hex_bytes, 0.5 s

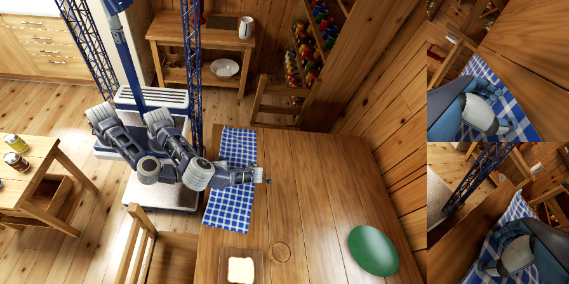R 62 1103 620, 1 100 0, 18 0 98, 44, tips 13 11 104, 18 67 105, 3 67 105, -10 68 102. L 248 1102 586, 0 100 0, -19 0 -98, 44, tips 12 -11 104, 18 -67 105, 3 -67 105, -11 -68 102. Camera 1116, 2 81 59, 100 -2 0

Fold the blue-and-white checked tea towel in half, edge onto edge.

8037F780A8008008009388008488038007C17FF8017C67F48017C780180180680D8008008009467FE7C98007FC8497F87FD84A7FF80383F7FC
